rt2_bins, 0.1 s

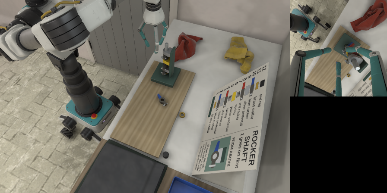R 445 188 211, 1 0 -100, 98 19 1, 50, tips 0 -31 200, 28 16 200, -27 15 200. Camera 843 -463 937, -33 45 -83, 85 53 -5

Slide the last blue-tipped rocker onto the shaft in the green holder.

0 131 118 122 128 128 141 195 128 129 128 126 126 128 129 128 128
